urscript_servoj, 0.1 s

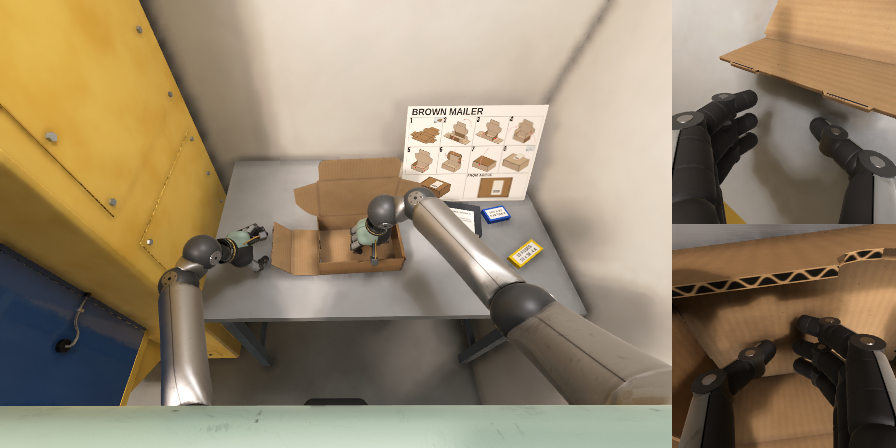R joints 34 14 -39 67 -59 -58 -1, 603 -92 876, 24 8 -97, -4 100 7, 14, tips 0 -17 145, 23 20 147, 0 15 146, -23 15 146. L joints 3 -6 23 91 -47 -59 38, 577 216 894, 53 -30 -80, -84 -33 -43, 49, tips 0 34 145, 23 -33 147, 0 -33 147, -23 -33 146. Torso joints 926. Base. Head 0 54. Camera 128 1 1643, 58 0 -81, 0 -100 0
servoj([0.5977, 0.2388, -0.6860, 1.1702, -1.0215, -1.0196, -0.0130]) # right
rq_move(226) # right
set_thumb([0.000, -0.017, 0.145]) # right
set_index([0.023, 0.020, 0.147]) # right
set_middle([0.000, 0.015, 0.146]) # right
set_ring([-0.023, 0.015, 0.146]) # right
servoj([0.0582, -0.1033, 0.3968, 1.5806, -0.8185, -1.0224, 0.6660]) # left
rq_move(156) # left
set_thumb([0.000, 0.034, 0.145]) # left
set_index([0.023, -0.033, 0.147]) # left
set_middle([0.000, -0.033, 0.147]) # left
set_ring([-0.023, -0.033, 0.146]) # left
set_torso([0.926])
set_base([0.000, 0.000, 0.0000])
set_head([-0.0016, 0.9491])

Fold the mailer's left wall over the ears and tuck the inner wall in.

servoj([0.5920, 0.2591, -0.7029, 1.1697, -0.9980, -1.0019, -0.0370]) # right
rq_move(255) # right
set_thumb([0.000, 0.000, 0.138]) # right
set_index([0.023, 0.014, 0.144]) # right
set_middle([0.000, 0.006, 0.143]) # right
set_ring([-0.023, 0.006, 0.143]) # right
servoj([0.0931, -0.0988, 0.4079, 1.5417, -0.8516, -1.0599, 0.6803]) # left
rq_move(155) # left
set_head([-0.0037, 0.9496])
